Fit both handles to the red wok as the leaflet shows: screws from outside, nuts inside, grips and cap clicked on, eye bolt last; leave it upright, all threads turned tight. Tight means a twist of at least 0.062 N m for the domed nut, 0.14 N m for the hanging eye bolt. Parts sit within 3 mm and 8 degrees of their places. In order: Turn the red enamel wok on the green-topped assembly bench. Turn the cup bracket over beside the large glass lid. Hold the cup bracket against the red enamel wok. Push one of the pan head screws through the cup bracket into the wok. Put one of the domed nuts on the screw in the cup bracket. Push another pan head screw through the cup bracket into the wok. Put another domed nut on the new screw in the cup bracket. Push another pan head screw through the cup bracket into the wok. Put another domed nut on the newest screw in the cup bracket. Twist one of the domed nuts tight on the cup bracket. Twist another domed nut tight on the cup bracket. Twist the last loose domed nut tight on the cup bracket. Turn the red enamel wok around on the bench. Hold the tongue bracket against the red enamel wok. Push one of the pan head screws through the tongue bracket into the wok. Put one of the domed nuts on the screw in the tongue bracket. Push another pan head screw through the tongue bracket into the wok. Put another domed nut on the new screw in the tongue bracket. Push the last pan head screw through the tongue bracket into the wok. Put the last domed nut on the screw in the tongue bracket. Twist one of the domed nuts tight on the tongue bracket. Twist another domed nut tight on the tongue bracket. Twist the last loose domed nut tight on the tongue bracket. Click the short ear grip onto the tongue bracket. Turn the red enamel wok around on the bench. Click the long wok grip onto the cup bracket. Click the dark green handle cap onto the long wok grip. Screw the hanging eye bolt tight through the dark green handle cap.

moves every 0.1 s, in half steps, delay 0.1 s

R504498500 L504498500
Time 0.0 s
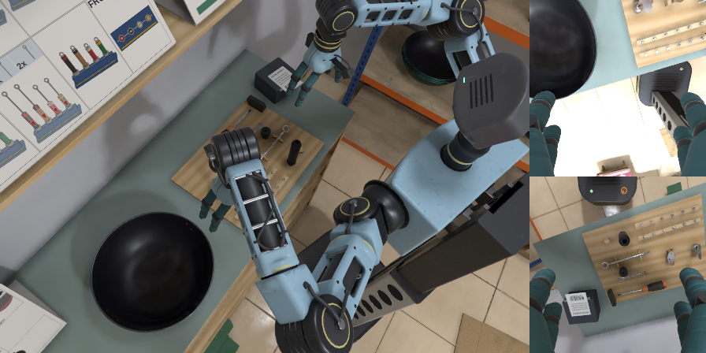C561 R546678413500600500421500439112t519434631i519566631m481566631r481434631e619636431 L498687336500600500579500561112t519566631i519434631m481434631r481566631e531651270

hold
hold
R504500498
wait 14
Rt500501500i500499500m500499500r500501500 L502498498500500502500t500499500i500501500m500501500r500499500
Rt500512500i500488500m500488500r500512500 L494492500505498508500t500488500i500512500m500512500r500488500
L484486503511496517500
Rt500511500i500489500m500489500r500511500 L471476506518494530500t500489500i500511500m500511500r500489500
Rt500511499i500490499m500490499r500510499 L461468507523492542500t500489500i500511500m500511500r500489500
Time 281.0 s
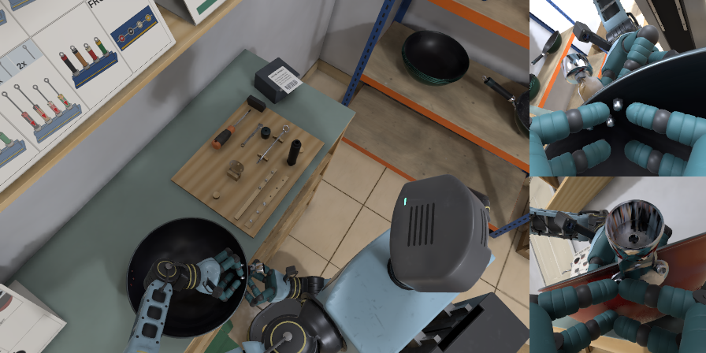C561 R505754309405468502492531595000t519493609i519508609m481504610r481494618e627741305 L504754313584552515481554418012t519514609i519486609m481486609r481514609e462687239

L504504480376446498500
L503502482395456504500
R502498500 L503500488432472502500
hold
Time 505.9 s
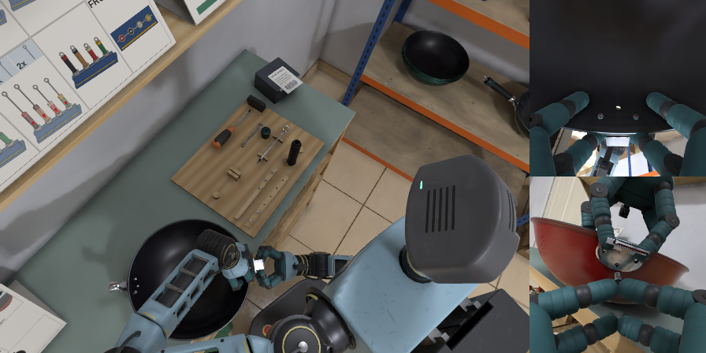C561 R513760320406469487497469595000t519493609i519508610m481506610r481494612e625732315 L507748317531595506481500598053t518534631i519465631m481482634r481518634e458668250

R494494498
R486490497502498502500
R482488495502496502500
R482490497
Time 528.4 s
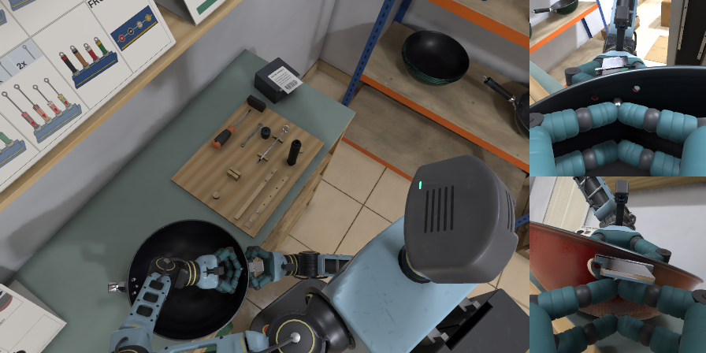C561 R504757319406469485495469595000t519493609i519508609m481506610r481494612e619732316 L504757318584550522505533406000t519507608i519493609m481494608r481506609e459677251

L509482517639556523500
L511480513639554523500
L511478509639554523500
L514476503639554523500
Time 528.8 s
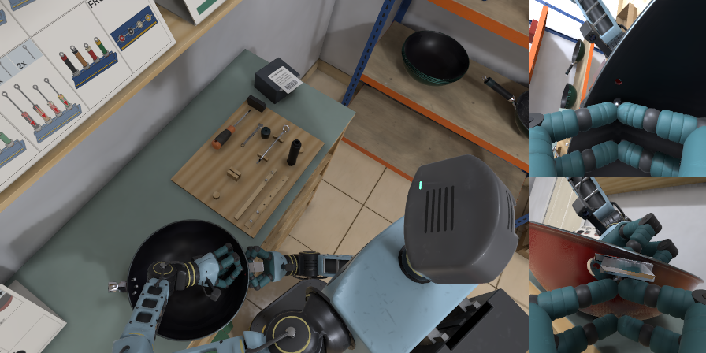C561 R504757319406469485495469595000t519493609i519508609m481506610r481494612e619732316 L504755321586542530477582448000t519507608i519492609m481494608r481506608e460680248

L514476499639554523500
L515478493637554521500
L515480489637554521500
L513482485637556521500
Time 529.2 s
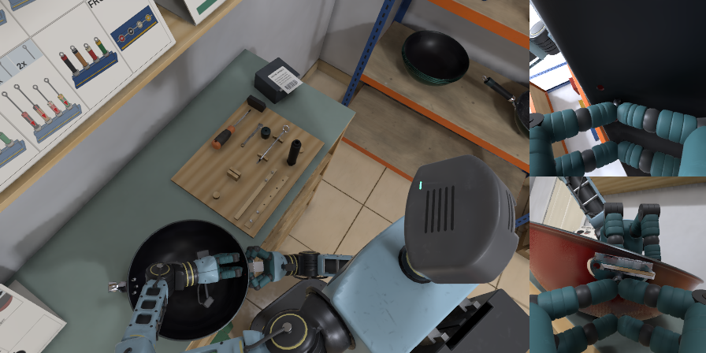C561 R504757319406468485495469595000t519493609i519508609m481506610r481494612e619732316 L506750321591529530461585536000t519507608i519492609m481494608r481506608e461684248

L514486481639556521500e503518512
L512490479639556521500e501512514
L510496477639556521500
L510500477637556521500
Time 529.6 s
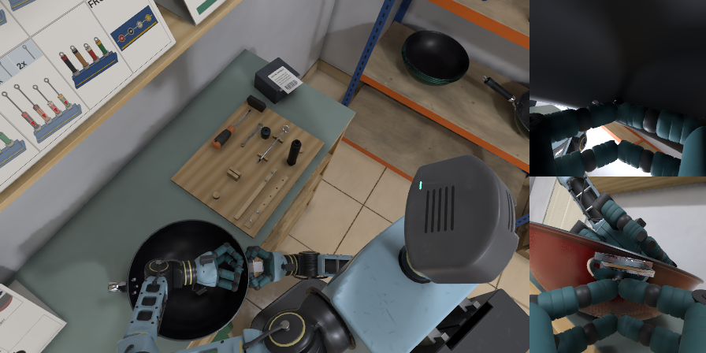C561 R504757319406469485495469595000t519493609i519508610m481506610r481494612e619732316 L507748319596521519475530592000t519507608i519492609m481494608r481506608e462687250

L508504477637556521500
L506508476637556521500
L504512478637556521500
L501516482637556521500
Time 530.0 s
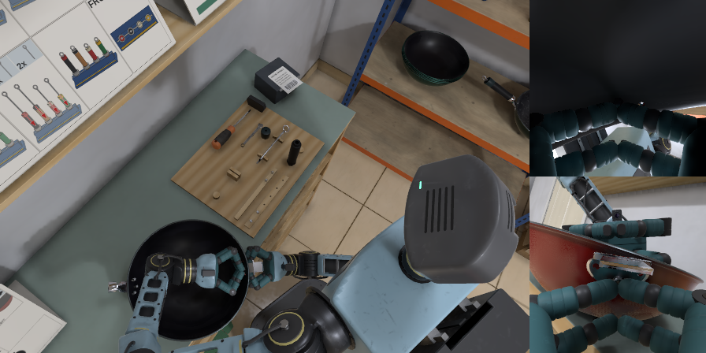C561 R504757319406468485495469595000t519493609i519508610m481506610r481494612e619733316 L508748315597523508501465594000t519507608i519492609m481494608r481506608e462689251

L499518486637556523500
L499520490639556523500
L496522496639556523500e501496490
L496522502637558523500
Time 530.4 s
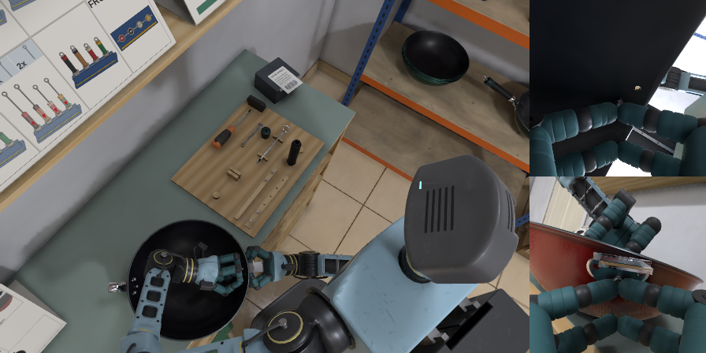C561 R504757319406468485495469595000t519493609i519508610m481506610r481494612e619733316 L507751312594533499531414540000t519507609i519492609m481494608r481506608e463690249

L496520506637558523500
L495518510631554523500
L497512508595540516500
hold
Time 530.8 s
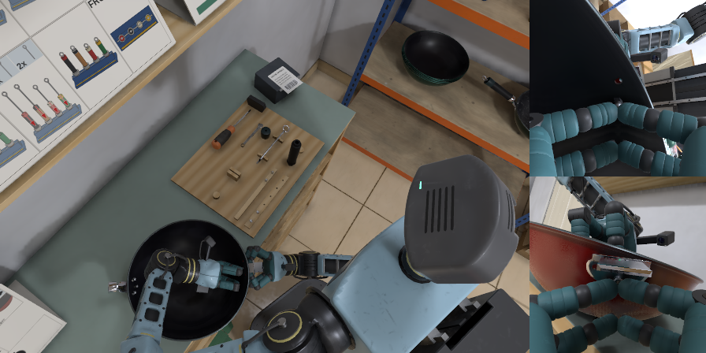C561 R504757319406468485495469595000t519493609i519508609m481506610r481494612e619732316 L506755312588547502542423452000t519507609i519492609m481494608r481506608e463689247

L504502502522510504500
hold
L504500500
hold
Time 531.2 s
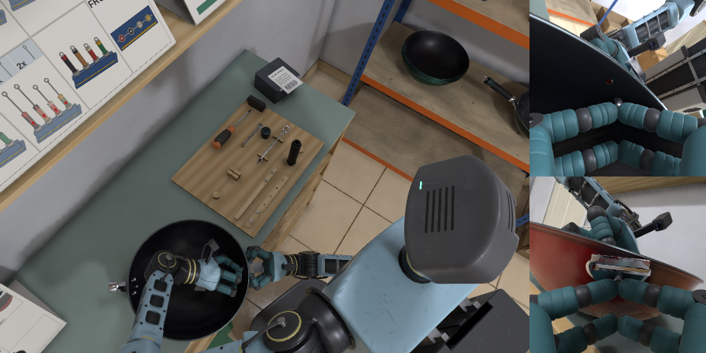C561 R504757319406468485495469595000t519493609i519508609m481506610r481494612e619732316 L505756313587549505539438432000t519507609i519492609m481494608r481506608e463689246

hold
hold
L502498500
hold
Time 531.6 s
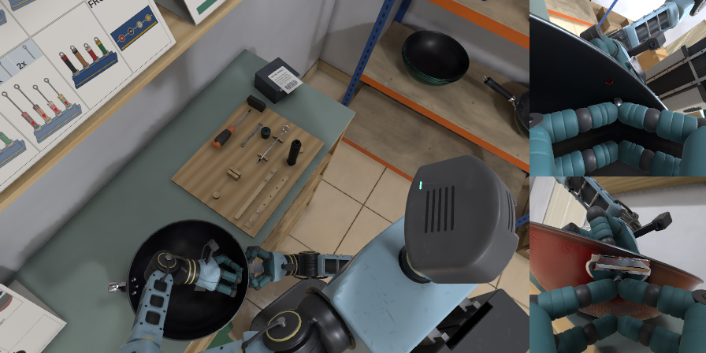C561 R504757319406468485495469595000t519493609i519508609m481506610r481494612e619732316 L505756313587549505539438431000t519507609i519492609m481494608r481506608e463689246

L500498500
hold
hold
hold
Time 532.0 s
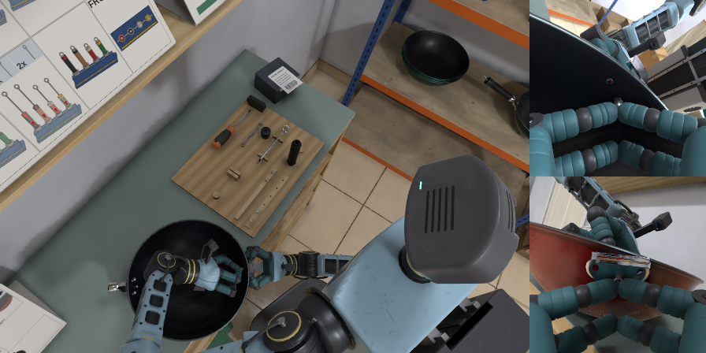C561 R504757319406469485495469595000t519493609i519508609m481506610r481494612e619732316 L505756313587549505539438431000t519507609i519493609m481494608r481506608e463689246

hold
hold
L502498498
L500498498
hold
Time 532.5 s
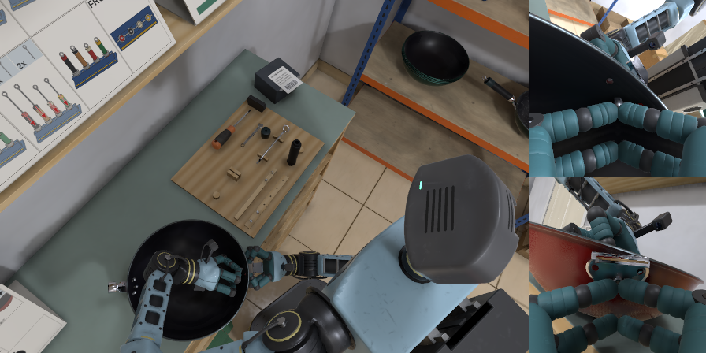C561 R504757319406469485495469595000t519493609i519508609m481506610r481494612e619732316 L505756313587549505539438431000t519507609i519493609m481494608r481506608e463689246

L500498500
hold
hold
hold
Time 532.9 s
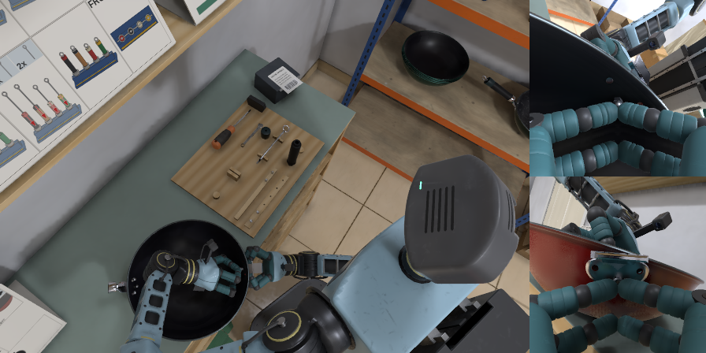C561 R504757319406469485495469595000t519493609i519508609m481506610r481494612e619732316 L504756313587549504539438431000t519507609i519493609m481494608r481506608e463689246

hold
hold
hold
Lt500499500i500501500m500501499r500499499
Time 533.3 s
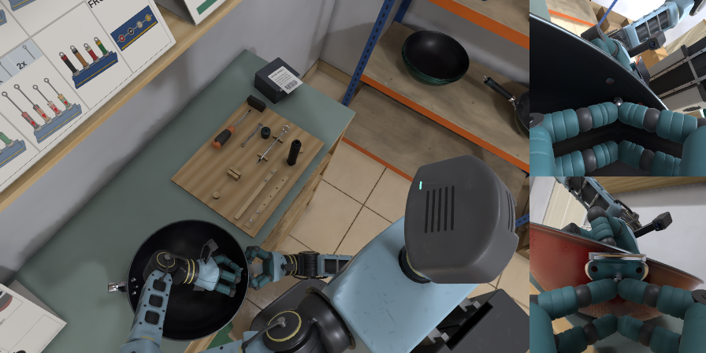C561 R504757319406469485495469595000t519493609i519508609m481506610r481494612e619732316 L504756313587549504539438431000t519507609i519493609m481494608r481506608e463689246

Lt500501500i500499500m500499500r500501500
Lt500503500i500497500m500497500r500503500
Lt500505500i500495500m500495500r500505500
Lt500515500i500485500m500485500r500515500
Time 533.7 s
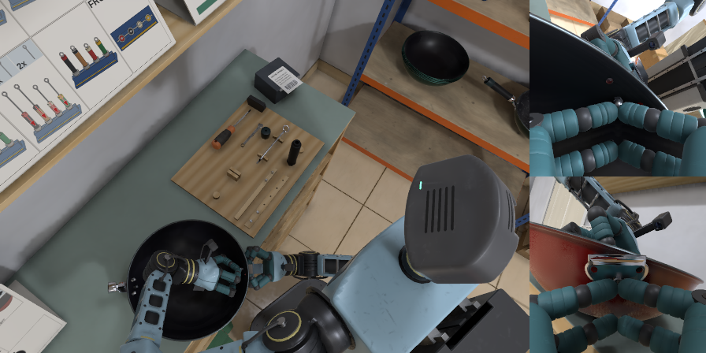C561 R504757319406469485495469595000t519493609i519508609m481506610r481494612e619732316 L504756313587549505539438431000t519508609i519492609m481493608r481508608e463689246

Lm500486501r500514501
hold
hold
hold
